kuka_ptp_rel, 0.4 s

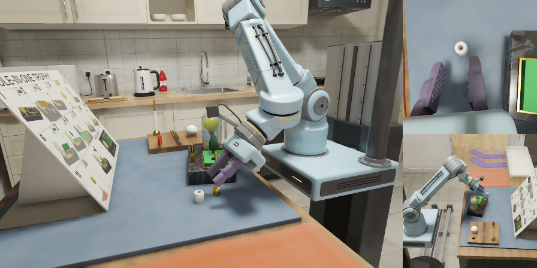R joints -8 42 50 120 -130 73 -70, 518 300 63, 76 -1 -65, -1 -100 1, 33. Torso joints 494. Base. Camera 669 757 279, -26 -93 -27, -96 28 -4

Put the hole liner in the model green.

PTP_REL {A1 -0.37, A2 2.82, A3 -2.15, A4 -2.28, A5 -3.05, A6 -1.11, A7 0.70}
